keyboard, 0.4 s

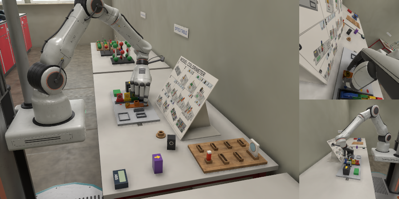R -26 552 1259, -1 100 0, -4 0 -100, 18, tips 22 39 177, 22 94 178, 9 62 105, -14 57 94, -30 55 84. Base. Camera 592, 0 40 92, 100 1 0

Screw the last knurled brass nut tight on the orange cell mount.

> x11 thumb 0 6 0 index 1 -10 0
